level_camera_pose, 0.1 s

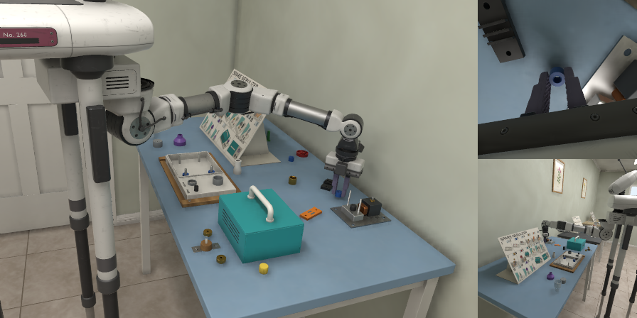R 368 623 1185, 0 100 1, 88 0 -48, 20. Base. Camera 1490, 3 41 91, 100 -7 0
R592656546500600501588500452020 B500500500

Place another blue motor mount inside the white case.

R583650550500600501587500451000
